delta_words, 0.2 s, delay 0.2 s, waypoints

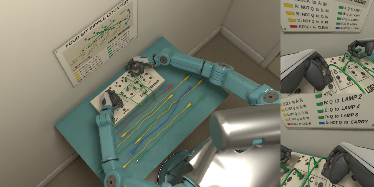R -49 1309 647, -49 72 -50, -68 4 73, 0, tips 17 36 106, 19 57 107, 7 44 68. L -118 1311 519, 53 72 45, 68 -5 -73, 0, tips 18 -36 106, 19 -57 107, 6 -44 67. Base. Camera 1387, 0 93 38, 100 0 0

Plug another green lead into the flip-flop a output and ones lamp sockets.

R right 2 away 2 tipaway 13 ccw 1 tipright 12 open 2t500499501i499501501m499500505 L left 3 near 2 tipnear 11 tipleft 14 open 2t500501500i499499501m500500506 B500500500
